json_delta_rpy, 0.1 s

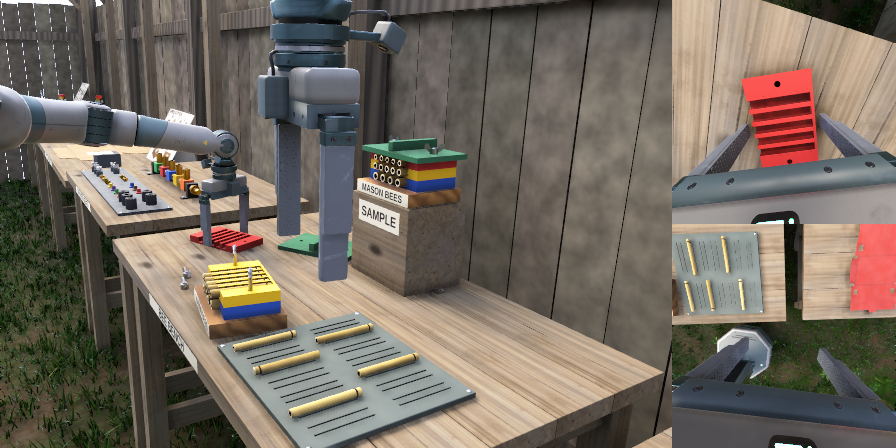R 482 -360 322, 0 0 -100, 0 -100 0, 128. L 579 686 10, 0 0 -100, 83 55 0, 128. Base. Camera 316 -871 495, 34 90 -28, 94 -35 2

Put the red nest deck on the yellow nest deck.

{}
